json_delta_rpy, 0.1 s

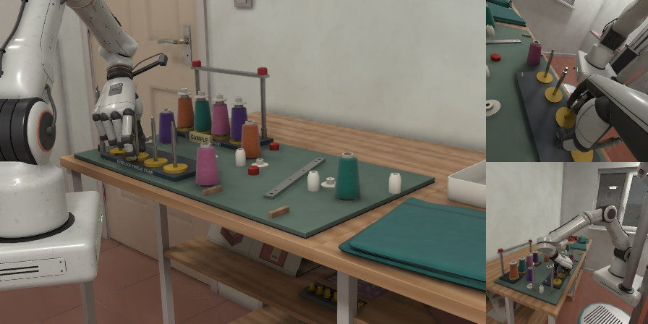R 268 427 40, 18 -6 -98, -27 -96 1, 37, tips 20 26 167, 22 109 169, 9 61 101, -14 58 87, -31 57 79. Base. Camera 281 -1173 466, 15 95 -28, 99 -17 -3

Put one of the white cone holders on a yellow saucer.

{"arm": {"position": {"x": 0.2, "y": 0.0, "z": 2.4}, "thumb": {"thumb_x": 2.3, "thumb_y": -0.4, "thumb_z": -0.2}, "ring": {"ring_x": 0.1, "ring_y": -0.2, "ring_z": 1.1}}}
